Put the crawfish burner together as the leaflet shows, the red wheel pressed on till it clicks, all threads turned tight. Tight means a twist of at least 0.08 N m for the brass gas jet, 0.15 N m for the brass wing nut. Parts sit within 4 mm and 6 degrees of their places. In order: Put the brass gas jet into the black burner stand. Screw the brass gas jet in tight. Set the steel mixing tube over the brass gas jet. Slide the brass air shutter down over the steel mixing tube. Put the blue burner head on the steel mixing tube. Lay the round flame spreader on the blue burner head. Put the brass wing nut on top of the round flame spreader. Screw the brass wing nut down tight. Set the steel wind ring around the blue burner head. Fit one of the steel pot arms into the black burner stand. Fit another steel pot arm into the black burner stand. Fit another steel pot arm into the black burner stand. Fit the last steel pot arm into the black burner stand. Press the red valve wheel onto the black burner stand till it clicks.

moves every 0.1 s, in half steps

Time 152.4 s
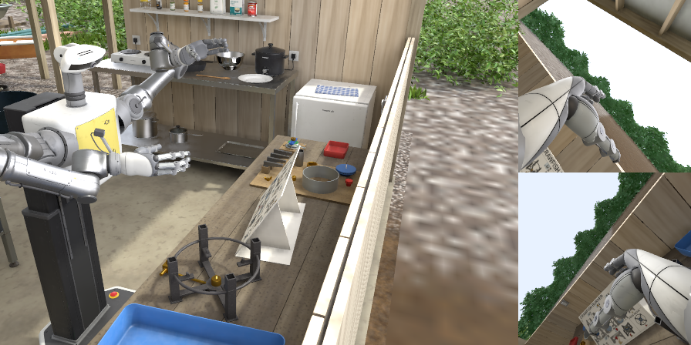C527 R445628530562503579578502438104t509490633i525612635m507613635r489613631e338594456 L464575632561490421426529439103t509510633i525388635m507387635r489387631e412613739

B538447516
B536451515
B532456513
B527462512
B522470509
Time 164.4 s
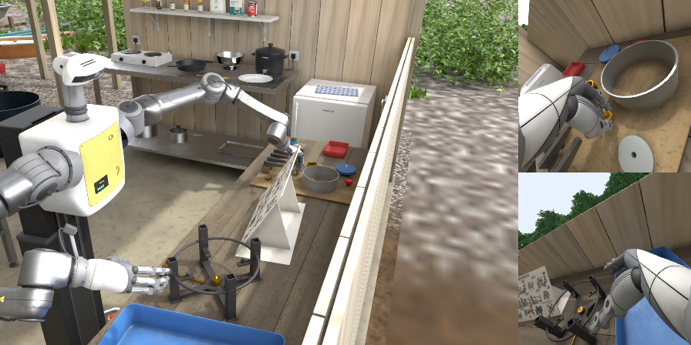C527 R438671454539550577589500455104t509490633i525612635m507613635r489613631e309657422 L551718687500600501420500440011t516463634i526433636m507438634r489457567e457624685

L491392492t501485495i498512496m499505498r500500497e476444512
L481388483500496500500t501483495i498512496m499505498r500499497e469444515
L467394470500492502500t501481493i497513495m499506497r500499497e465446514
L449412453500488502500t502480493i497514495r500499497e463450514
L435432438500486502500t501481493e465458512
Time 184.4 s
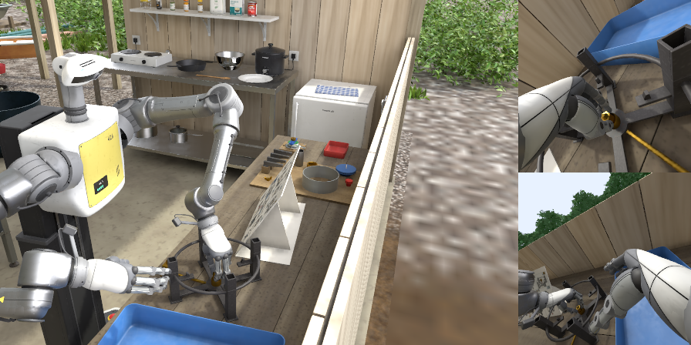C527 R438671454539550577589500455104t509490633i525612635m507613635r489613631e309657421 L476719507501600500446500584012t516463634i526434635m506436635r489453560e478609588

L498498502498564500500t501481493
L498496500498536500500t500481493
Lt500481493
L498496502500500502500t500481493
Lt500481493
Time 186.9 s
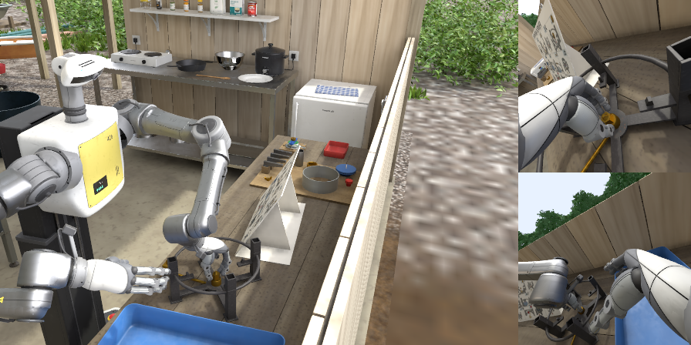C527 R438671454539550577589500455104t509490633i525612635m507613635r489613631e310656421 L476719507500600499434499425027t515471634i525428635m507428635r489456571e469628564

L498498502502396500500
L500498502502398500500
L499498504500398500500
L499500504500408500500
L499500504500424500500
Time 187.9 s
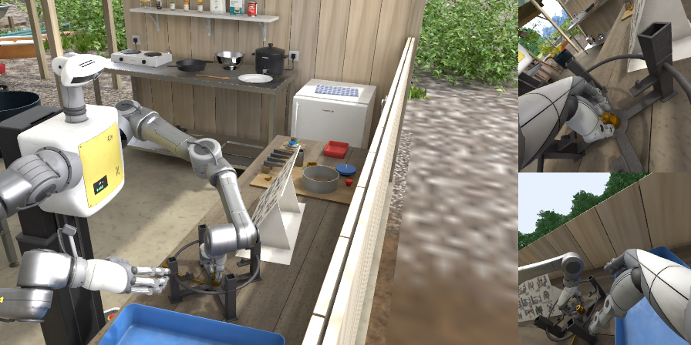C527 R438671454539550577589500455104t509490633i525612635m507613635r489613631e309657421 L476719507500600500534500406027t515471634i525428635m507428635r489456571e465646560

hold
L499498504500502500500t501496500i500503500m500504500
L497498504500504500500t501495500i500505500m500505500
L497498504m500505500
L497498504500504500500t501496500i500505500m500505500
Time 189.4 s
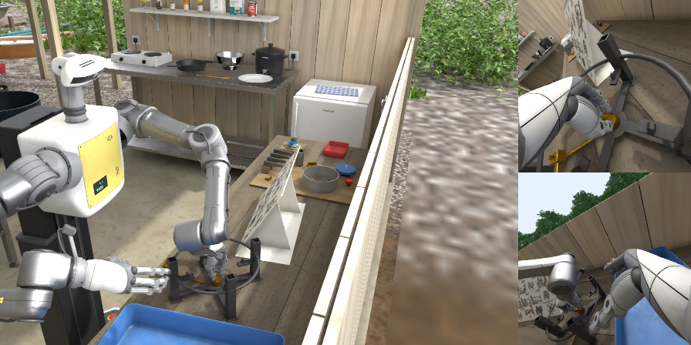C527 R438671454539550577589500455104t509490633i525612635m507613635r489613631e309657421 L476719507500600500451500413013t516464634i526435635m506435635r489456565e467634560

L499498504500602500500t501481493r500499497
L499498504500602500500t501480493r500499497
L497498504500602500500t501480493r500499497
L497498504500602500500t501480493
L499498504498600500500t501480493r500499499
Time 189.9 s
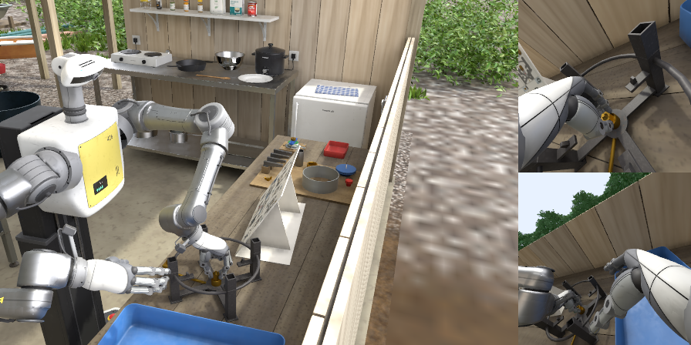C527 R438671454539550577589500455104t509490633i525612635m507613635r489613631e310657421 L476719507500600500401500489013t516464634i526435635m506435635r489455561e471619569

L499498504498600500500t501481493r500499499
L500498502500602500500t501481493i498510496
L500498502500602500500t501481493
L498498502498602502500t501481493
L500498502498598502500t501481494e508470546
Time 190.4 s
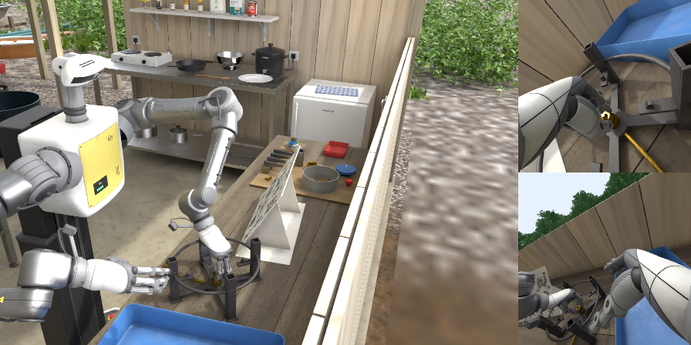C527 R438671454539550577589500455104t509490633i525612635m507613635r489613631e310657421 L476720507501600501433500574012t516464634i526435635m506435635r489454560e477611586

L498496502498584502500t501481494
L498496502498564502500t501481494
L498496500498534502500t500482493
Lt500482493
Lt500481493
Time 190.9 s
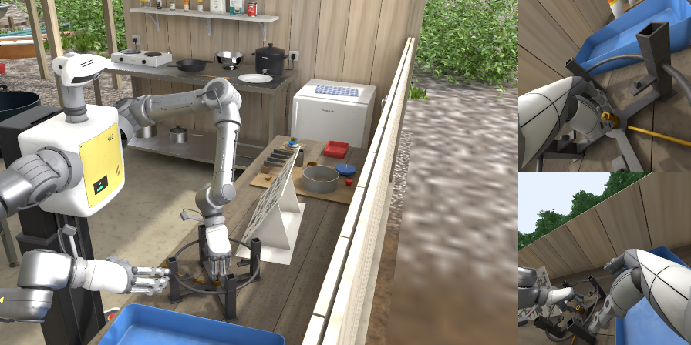C527 R438671454539550577589500455104t509490633i525612635m507613635r489613631e309657422 L476719507501600500466500594013t516464634i526435635m506435635r489454560e476604588

L498496502500500500500t500481494
Lt500482494
Lt500482493
Lt500486496i499508498m500508497
L498498502500496502500t500495499i500503499m500503499
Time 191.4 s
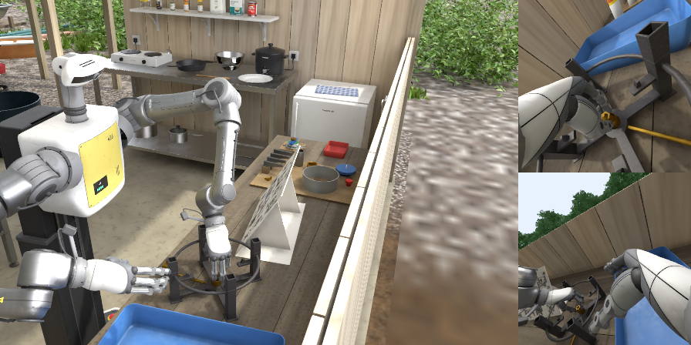C527 R438671454539550577589500455104t509490633i525612635m507613635r489613631e309657421 L476719507501600500467500594013t516464634i526435635m506434635r489454560e476603587

Lt500501500i500499500m500499500
L498498502500494500500
L498498502498488500500i499499500m500499500
L498498502500472500500t500500499i500499500m500499500
L500498502500452500500t500502500i500497500m500497500
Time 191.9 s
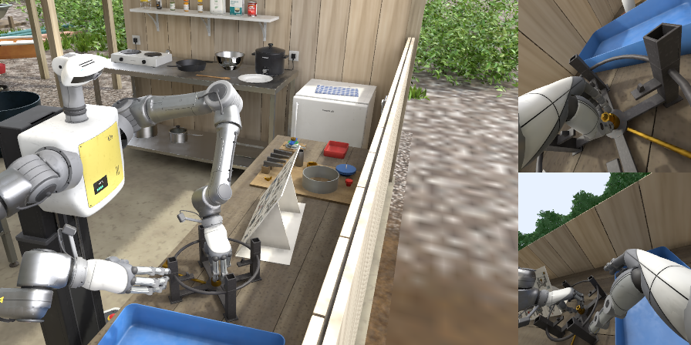C527 R438671454539550577589500455104t509490633i525612635m507613635r489613631e309657421 L476719507500600500452500588018t516466634i526432635m506432636r489454560e477606589

L500500502500426500500t499505500i500494500m500494499r500501503
L498498502500408498500t499505500m500495499r500501506e496538461
L498498502500398498500i500497500m500497500r500501507
L498498502500394498500r500501506
L498498502500394498500r500501505
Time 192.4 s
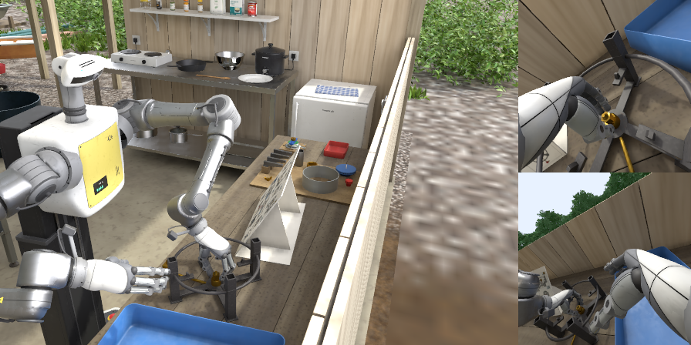C527 R438671454539550577589500455104t509490633i525612635m507613635r489613631e309657421 L476719507500600499402500520028t515471634i526427635m506427635r489455568e476616580

L500498502502396498500r500501504
L500500502502396500500
L498500502500396500500r500501501
L498500502500394498500
L498498502502394500500
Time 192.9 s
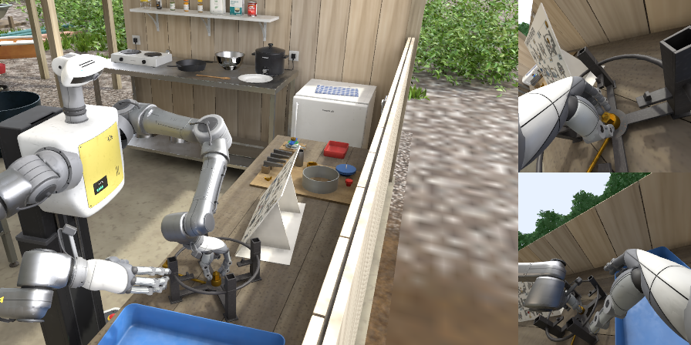C527 R438671454539550577589500455104t509490633i525612635m507613635r489613631e310656421 L476719507500600499427500431028t515471634i526427635m506427635r489457571e470628566

L498498502502396500500
L500500502500398500500
L500500502500398500500
L499500504500400500500
L499500504500416500500
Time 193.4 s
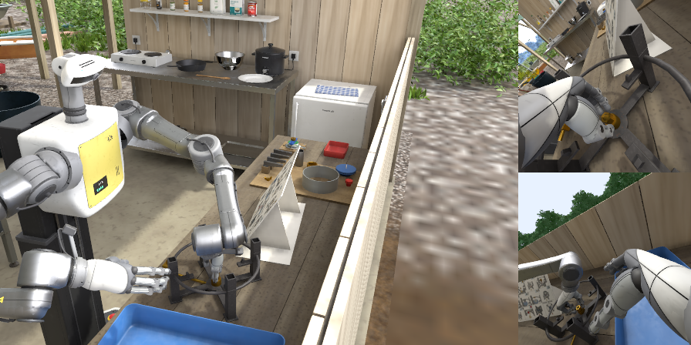C527 R438671454539550577589500455104t509490633i525612635m507613635r489613631e309656421 L476719507500600500513500401028t515471634i526427635m506427635r489457571e465642559

L499498504500436500500
L497498504498464500500e497508493
hold
hold
L500498502500502500500
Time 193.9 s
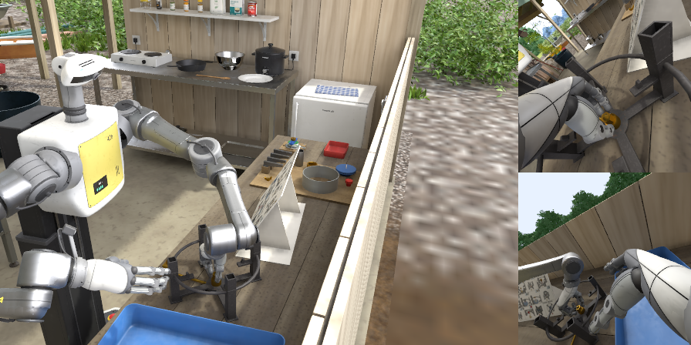C527 R438671454539550577589500455104t509490633i525612635m507613635r489613631e309656421 L476719507500600500534500406028t515471634i526427635m506427635r489457571e465645560

hold
hold
Li500501500m501502500
L497498504500502500500t500497501i500505500m501505500
L497498504500504500500m500505500
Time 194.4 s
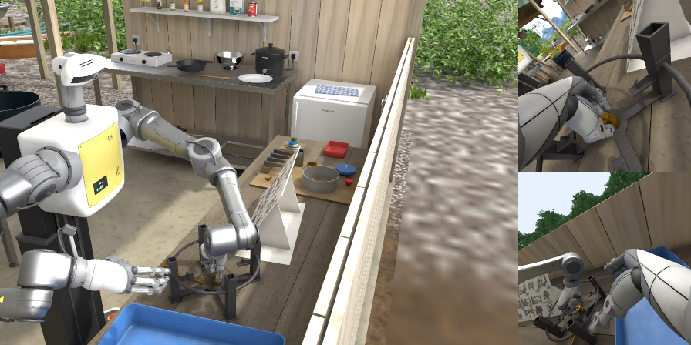C527 R438671454539550577589500455104t509490633i525612635m507613635r489613631e309656421 L476719507500600500533500406024t515470634i526430635m507430636r489457571e465645559

L497498504500504500500t501496500i500505500m500506500
L498498502498504500500t501495500i500505500m500506500
L498498502498504500500t501495500i500505500m500505500
L497498504500504500500t501496500i500503500m500501499
L499498504500510500500t500496499i499502499m500504498
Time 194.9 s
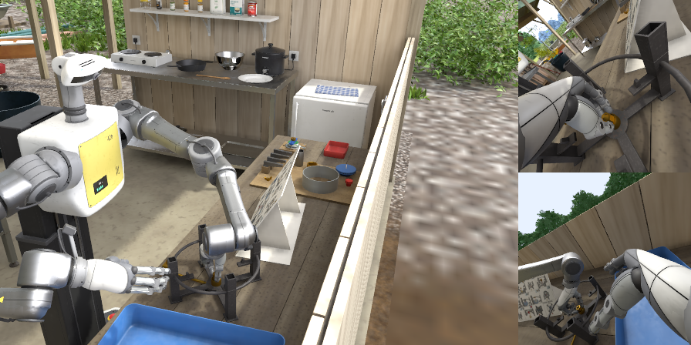C527 R438671454539550577589500455104t509490633i525612635m507613635r489613631e309656421 L476719507500600500529500404016t516467635i526435636m507434636r489457571e465644559

L500498502500528500500t501488496i498505498m499507497r500499498
L498498502500548498500t502481493i498508497m499510496r500500497
L497498504500572498500t501482494r500500497
L497496504500590500500t501485495r500500497
L497496504500600500500t501483495i499508498m500511496r500500497
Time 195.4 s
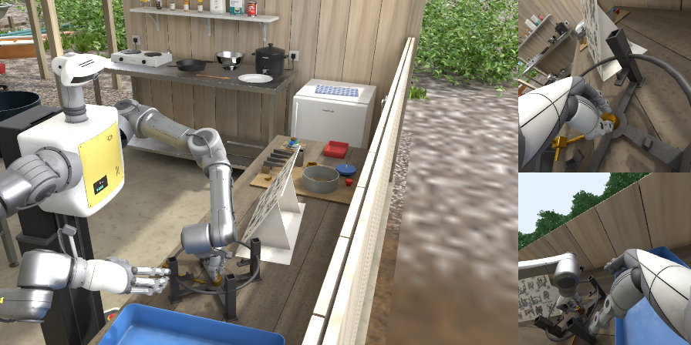C527 R438671454539550577589500455104t509490633i525612635m507613635r489613631e309656421 L476720507500600500470500405013t516464634i525436635m506435635r489456567e466637559

L497498504500604500500t501481493i499509497r500500497
L497496504500604500500t501480493m500512495r500500497
L497496504500602500500t501479493r500499497
L497498504500600500500t501479493r500499497
L497498504500602500500t501479493
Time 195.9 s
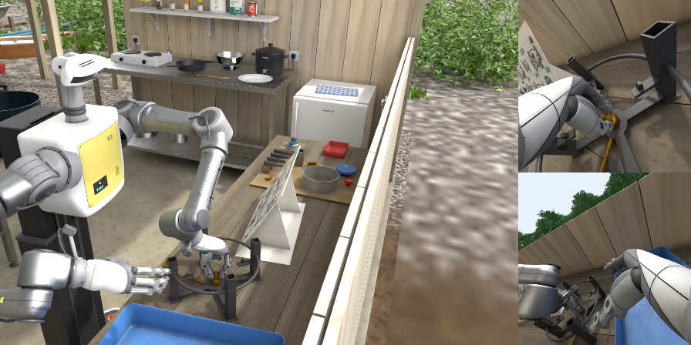C527 R438671454539550577589500455104t509490633i525612635m507613635r489613631e309656421 L476720507500600500408500461012t516465634i526437635m507435636r489456563e470622567

L497498504498602500500t501479493r500499498
L497496504498602500500t501480493
L499496504498602500500t501480493r500499499
L499498504500602500500t501480493r500499499
L499498504500602502500t501480493
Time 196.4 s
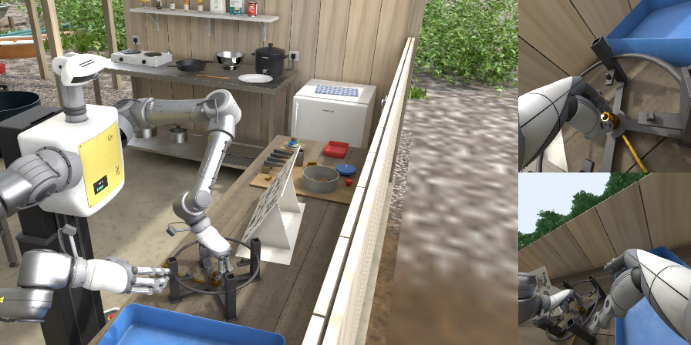C527 R438671454539550577589500455104t509490633i525612635m507613635r489613631e309657421 L476720507501600501420500560012t516464634i526437635m507435636r489454560e476612582

L499496504498598502500t501480493
L499496504498584502500t501480493e498468522
L499498504498564502500t501480493
L500496502498536502500t501481493
Lt501481493
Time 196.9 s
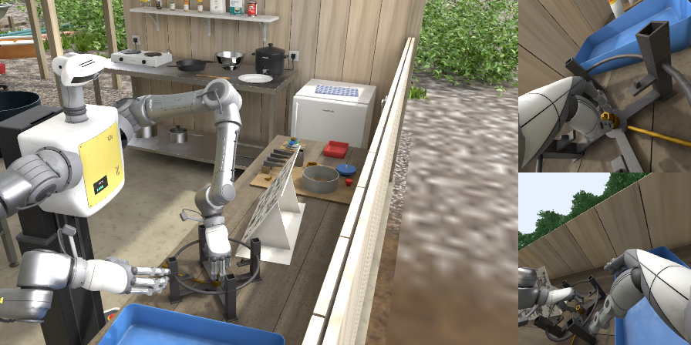C527 R438671454539550577589500455104t509490633i525612635m507613635r489613631e309657421 L476720507501600500466500594012t516464634i526436635m507434636r489454560e476605588

Lt501480493
Lt500487496i498505499m499510496
Lt500487496i498505498
Lt500487496
Lt500493498i500503499m500505498
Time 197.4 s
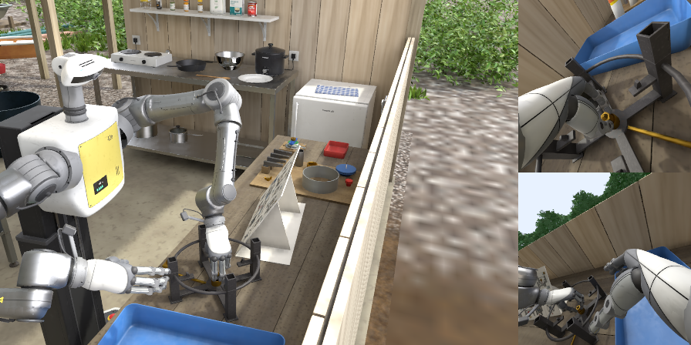C527 R438671454539550577589500455104t509490633i525612635m507613635r489613631e309657421 L476720507500600500466500594013t516465634i525436635m507435636r489454560e476605588

L500498502500498500500t500499500i501500500m501500500
L499498504500496500500t500500499m500499500
L497496504500494500500t500500499i500499500m500499500
L497498504500482500500i500499500m500499500
L498500502500464500500t500501500i499498500m500499500
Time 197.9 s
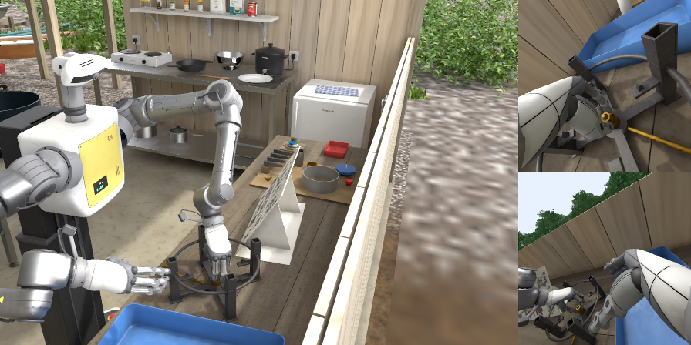C527 R438671454539550577589500455104t509490633i525612635m507613635r489613631e309657421 L476720507500600500456500590017t516466634i527434635m507432636r489454560e477606589

L497500504500440500500t499504500i499494500m500495499r500500501e509540495
L497498504500416500500t499507501i499492500m500493499r500502505
L498498502500400498500t499505500i499493499m500495499r500501506
L496500499500396498500t500502500i500497500m500499500r500501506
L496498499500396498500i500501500r500501506e473530418
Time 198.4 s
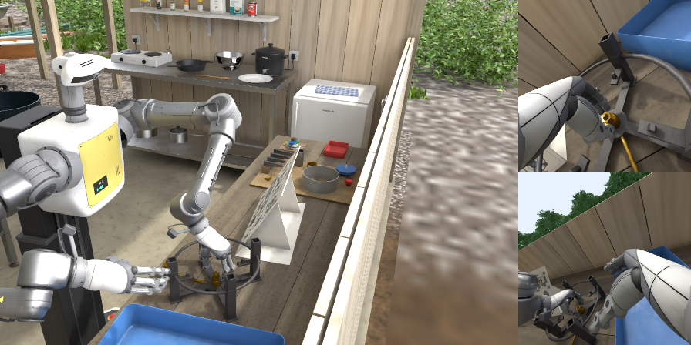C527 R438671454539550577589500455104t509490633i525612635m507613635r489613631e309657421 L476719507500600499404500530029t515472634i525426635m507426635r489455567e477616582

L498498502502396498500r500501505
L498498502502396500500i500501500
L498500502502396500500
L498500502500396500500
L498500502500396500500
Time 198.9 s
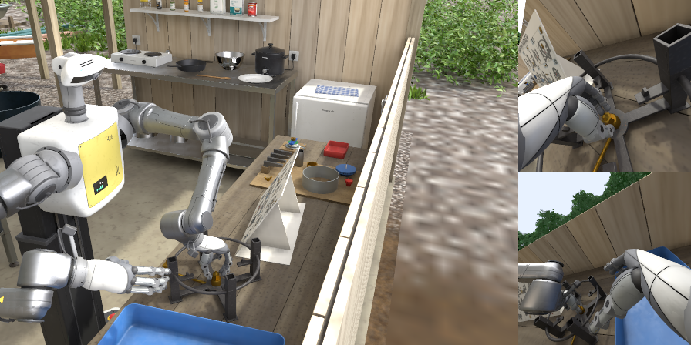C527 R438671454539550577589500455104t509490633i525612635m507613635r489613631e310656421 L476719507500600499421500439028t515472634i525427635m507427635r489456571e470626566

L498500502500396500500
L498500502502396500500
L498500502502398500500
L500500502500398500500
L499498504498408500500
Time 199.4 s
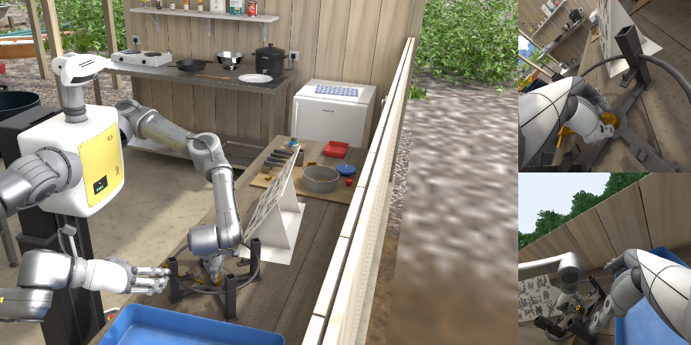C527 R438671454539550577589500455104t509490633i525612635m507613635r489613631e309656421 L476719507500600500496500400028t515472634i525427635m507427635r489456571e466641559

L499498504500424500500
L499498504500450500500e493516493
L498500502500478500500
hold
hold
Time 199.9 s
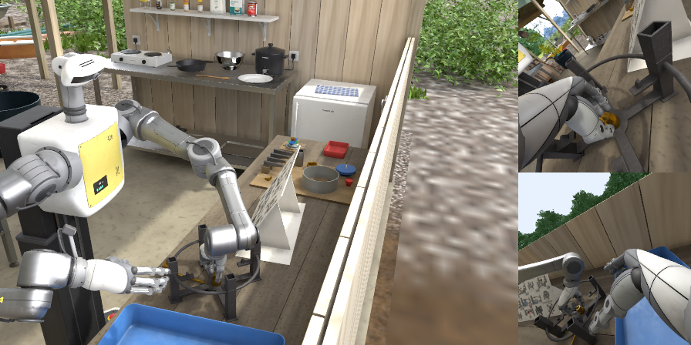C527 R438671454539550577589500455104t509490633i525612635m507613635r489613631e309656421 L476720507500600500535500406028t515472634i525427635m507427635r489456571e465645559

hold
L499498504498502500500t500498500i500503500m500504500
L499498504498504500500t501496500i500504500m500506500
Li500504500
L497498504500504500500t500497500i500504500m499506499
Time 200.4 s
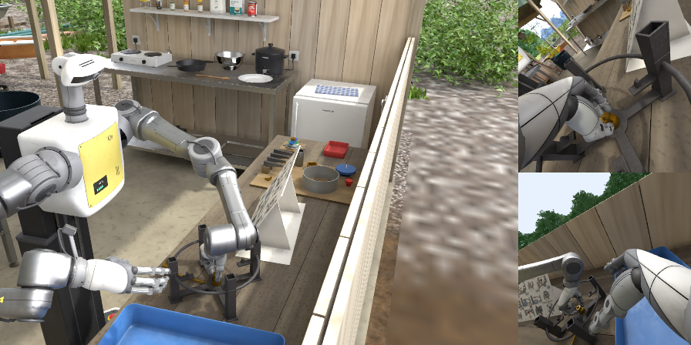C527 R438671454539550577589500455104t509490633i525612635m507613635r489613631e309656421 L476720507500600500532500405020t516468634i525431635m507433635r489456571e465644559

Lt500497500i500504500m500506499
L498498502500504500500i500504500m500505500
L500496502500506500500t500502500i500504500m500499500
L500498502500510500500
L498498502500526498500t501492498i499503499m499505498
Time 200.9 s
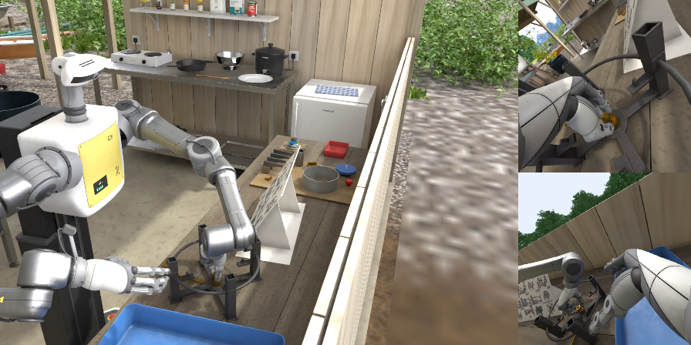C527 R438671454539550577589500455104t509490633i525612635m507613635r489613631e309656421 L476720507500600500525500403018t515469634i526436636m507434635r489456571e465644559

L496498501500546498500t501484496i499506498m499510497r500500497
L497498504500572500500t502478493i498509496m499512495
L497498504500592500500t502480493r500500497
L497498504500602500500t502480493i498510496m500511495r500500497
L497496504500604500500t501480494i499509497r500500497
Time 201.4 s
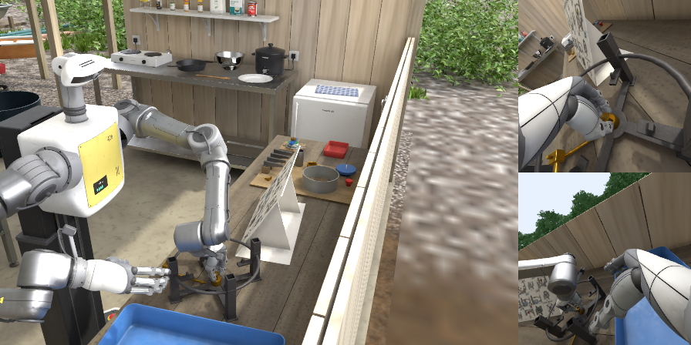C527 R438671454539550577589500455104t509490633i525612635m507613635r489613631e309657421 L476720507500600500452500412013t516465633i525437635m506436635r489456567e466634560

L497496504500604500500t501481494r500500497
L497498504500602500500t501481493r500499497
L497498504500602500500t501480493r500499497
L497496504500602500500t501480493i498508497r500499497
L497498504500602500500t501481494
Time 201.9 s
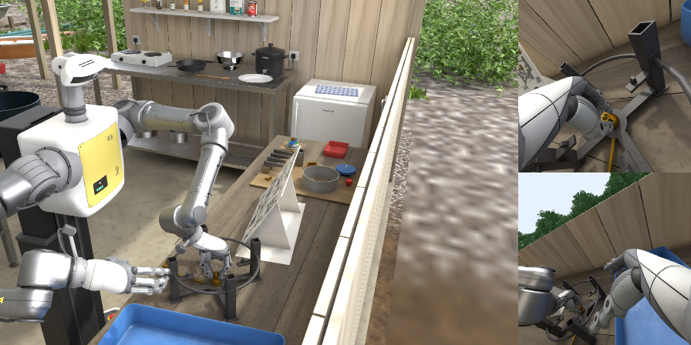C527 R438671454539550577589500455104t509490633i525612635m507613635r489613631e310656421 L476720507500600501401500488012t516465634i526437635m507436635r489455562e471619569

L497498504498602500500t501481494r500499498
L499496506498602500500t501481494
L499496504498602500500t501481494r500499499e521470566
L499498504500604500500t501481494m499512495
L499498504500600502500t501481494
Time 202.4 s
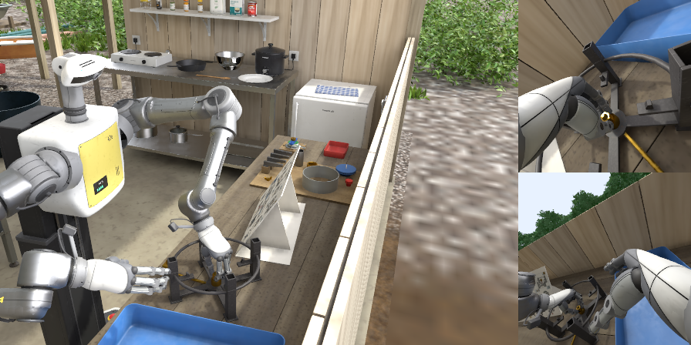C527 R438671454539550577589500455104t509490633i525612635m507613635r489613631e309657421 L476720507501600501432500574012t516465634i525436635m506435636r489454560e477610585

L499498504498584502500t501481494e498466522
L499496504498564502500t500481494
L500496502498536502500t500481494
Lt500482494
Lt500484495i499507498m500511495
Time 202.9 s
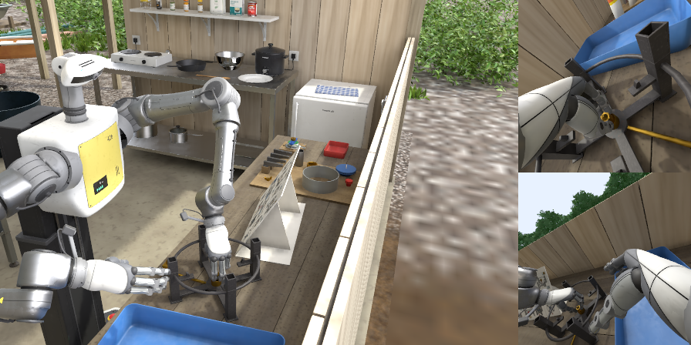C527 R438671454539550577589500455104t509490633i525612635m507613635r489613631e309657421 L476720507500600500466500594012t516465634i525437635m506436636r489454560e475603586

Lt499487496i499505499m500509496
L499498504500500500500t499490497i499504499m500507497
L499498504500498500500t500497499i500502499m500502499
Lt500501500i500500499m499500500
L499498504500494500500
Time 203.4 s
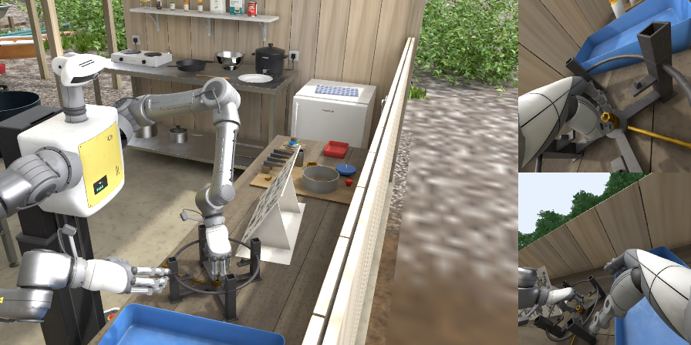C527 R438671454539550577589500455104t509490633i525612635m507613635r489613631e309657421 L476720507500600500465500594015t516467634i526435635m506434636r489454560e475603586

L500498502500490500500i499499500m500499500
L498498502500474500500t500501500
L497500504500452500500t500502500i500497500m500497500
L497500504500424500500t499505500i500493500m500493499r500501503
L498498502500402498500t499504500i500492500m501493499r500502506e495538457
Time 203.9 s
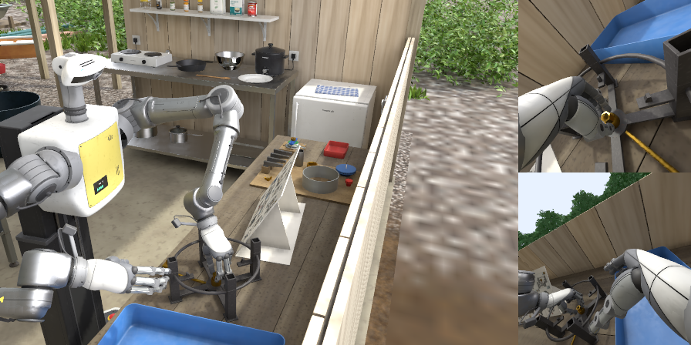C527 R438671454539550577589500455104t509490633i525612635m507613635r489613631e309657421 L476720507499600500428500569024t515470634i525430635m506429636r489454562e478610589

L498498500500392498500i500494500m501495499r500502508
L496498499500388498500i500499500m501499500r500502507
L496500501502388498500r500501505
L498500502502390500500m500501500
L498500502500390500500
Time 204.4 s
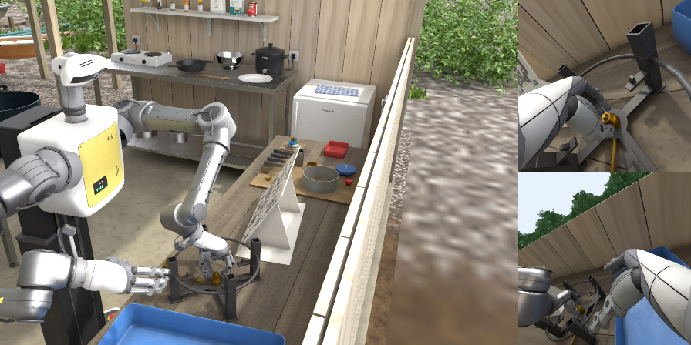C527 R438671454539550577589500455104t509490633i525612635m507613635r489613631e310656421 L476720507500600499403499475028t515472634i525427635m507427635r489457571e473620572

L498500502502392500500r500500501
L498498500502410500500
L496498499502434500500
L498498502500464498500
hold
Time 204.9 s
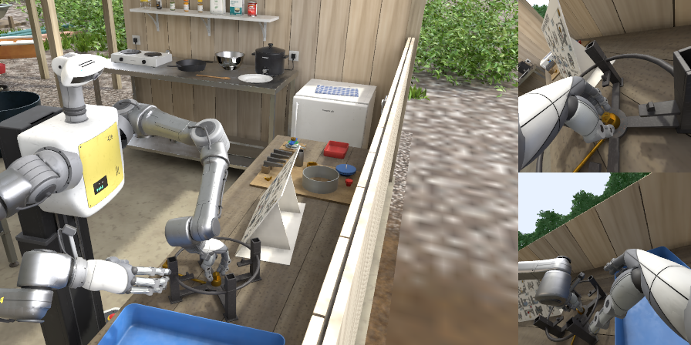C527 R438671454539550577589500455104t509490633i525612635m507613635r489613631e309656421 L476720507501600500436500423028t515472634i525427635m507427635r489457571e468630563

hold
hold
Lt500498500m500501500
L498498502500502500500t501495500i500503500m500505500
L498498502500504500500
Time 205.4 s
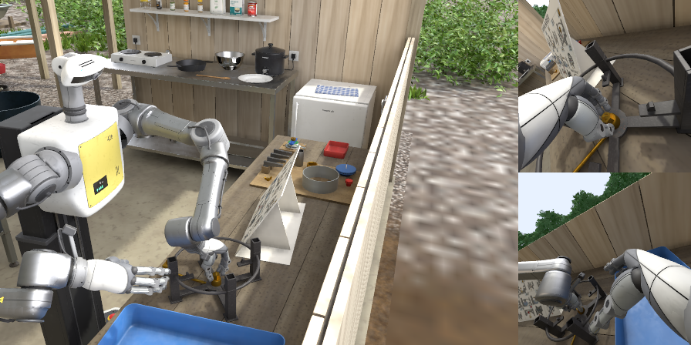C527 R438671454539550577589500455104t509490633i525612635m507613635r489613631e309656421 L476720507501600500435500424023t515469634i525429635m507430635r489457571e468630563

Lt501496500i500504500m500505500
L499498504500504500500t501496500i500504500m500505500
L499498504500504500500t500501500m500505500
L500498502500506500500i500504500m500505500
L500498502500510500500i500504501m500501500
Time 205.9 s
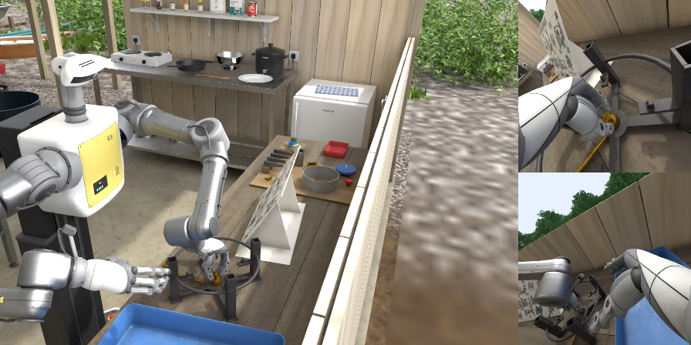C527 R438671454539550577589500455104t509490633i525612635m507613635r489613631e309656421 L476720507500600500432501427017t515468634i525434635m507435636r489457571e468630563

L498498502498526500500
L498500502498546500500i500505500m500499500
L497498504500562500500t500495499i500503499m500503499
L497498504500570500500t501487497i499507497m500507497r500499497
L498498502500574500500t502479494i498510496m499511496r500500497
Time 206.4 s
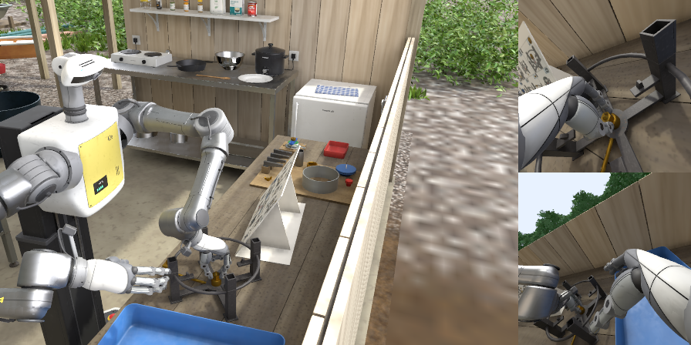C527 R438671454539550577589500455104t509490633i525612635m507613635r489613631e309657421 L476720507500600500405500469013t516466634i526436636m507437635r489456570e471623568

L498496502500576500500t502480493i498512495m499510495r500500497
L498496502500576500500t502480493i498513495r500500497
L498496502500576500500t501484495i498512496m500508497r500500497
L498496502498570500500t501486496i498511496m500506498r500500497
L498496502498558500500t500487496r500500497
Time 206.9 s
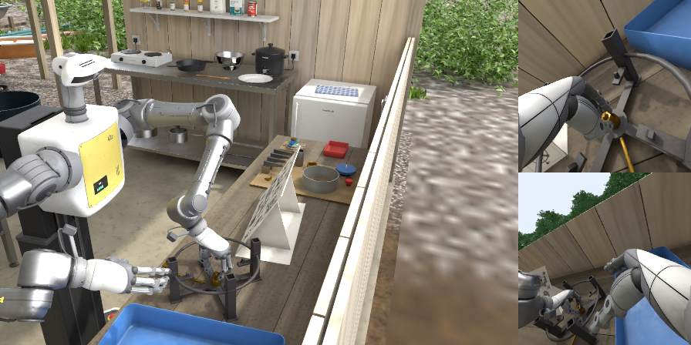C527 R438671454539550577589500455104t509490633i525612635m507613635r489613631e309657421 L476720507501600500406501535012t516465634i526435636m506439635r489456565e475615579

L496496501500534502500t501485495i498512496r500499497
L496496501500512502500t501483494i498514495m501507496r500499497
Lt501481494i497515495m501508496
Lt501481494r500499498
Lt500486495i497511496m500506497
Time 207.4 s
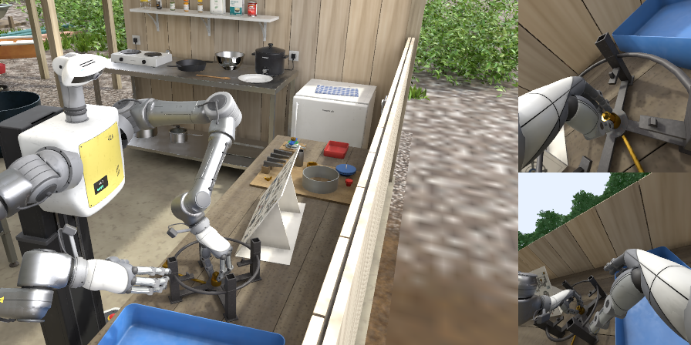C527 R438671454539550577589500455104t509490633i525612635m507613635r489613631e309657421 L476720507500600500410500544011t516464634i526434636m506439635r489455561e477614582

Lt500495499i499504499m500502499r500500501
L496494499t500501500i501500500m499500500
L496492499m500499500
L498488500t500501500i500500499
L498476502t500501499i500499499m501499499
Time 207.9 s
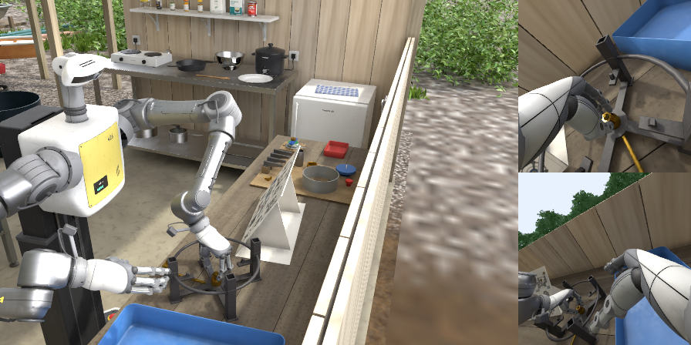C527 R438671454539550577589500455104t509490633i525612635m507613635r489613631e309657421 L476718507500600500411500545015t516466634i527433636m506436636r489455563e477613582

L498460502t500503500i499497500m500498499
L498442502t499507500i499492500m500492499r500501502
L500432502t498510501i499491500m501487500r500501505
L499434504500500500500t498510500i499491499m501488500r500501506
L499446504t499506500r500500506
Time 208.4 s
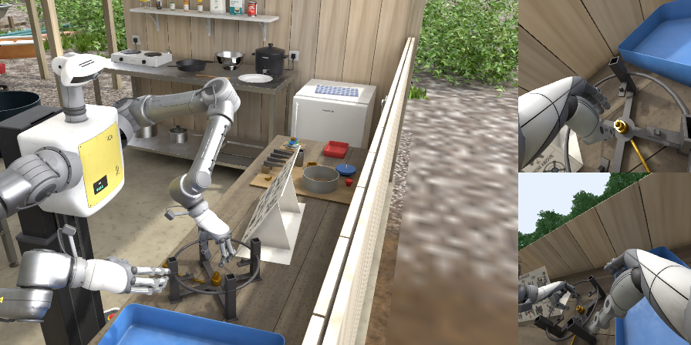C527 R438671454539550577589500455104t509490633i525612635m507613635r489613631e309657421 L476703507500600500411500545038t514477634i526422635m507423635r489456568e475603586

L500468502t500502500i500498500r500500504e493478503
L498488502
hold
hold
hold
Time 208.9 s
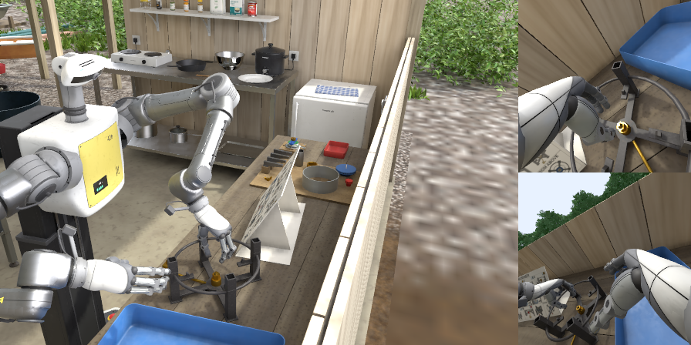C527 R438671454539550577589500455104t509490633i525612635m507613635r489613631e309657421 L476701507500600500410500545039t514477634i526421636m507421635r489456571e474600587

Lt499503501i499495501m500504498
Lt498513502i497484502m499518487
Lt496524501i495473501m499531465
Lt496528498i494473498m500525455
Lt497520497i493483496m501512461
